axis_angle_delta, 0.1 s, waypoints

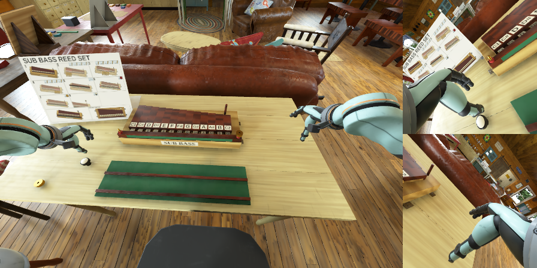R 491 -309 961, 10 0 -99, 99 0 10, 81, tips 13 -10 103, 20 89 104, 5 89 105. L 413 439 911, 1 0 -100, -97 -23 0, 44, tips 13 -11 105, 20 -68 106, 5 -67 105. Base. Camera 155 5 1332, 61 4 -79, 6 -100 -1

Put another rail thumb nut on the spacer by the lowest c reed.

right position: 0.0 -0.1 0.0; rotation: -0.70 0.34 -0.63 0.3; thumb: 0.0 0.0 0.0; index: 0.0 0.0 0.0; middle: 0.1 0.0 0.0
left position: -4.0 6.2 -1.1; rotation: 0.01 0.03 1.00 8.6; gripper: 4.3; thumb: 0.0 0.0 0.0; index: 0.0 0.0 0.0; middle: 0.0 0.0 0.0
base: 0.0 0.0 0.0
